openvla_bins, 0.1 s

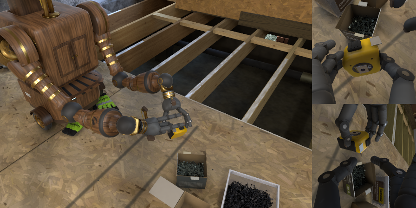R 48 115 1104, 70 14 70, 67 -48 -57, 26, tips 0 -23 145, 23 100 131, 0 21 147, -23 100 131. L 101 112 1190, 23 97 -6, -97 23 -3, 69, tips 0 39 148, 23 -62 146, 0 -48 148, -23 -49 148. Camera 1015, -1 -78 -63

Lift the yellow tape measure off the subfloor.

130 129 130 128 128 128 53 128 128 128 128 128 128 128 128 128 128 128 128 127 129 127 126 121 129 110 128 128 128 128 128 128 128 128 128 128 128 128
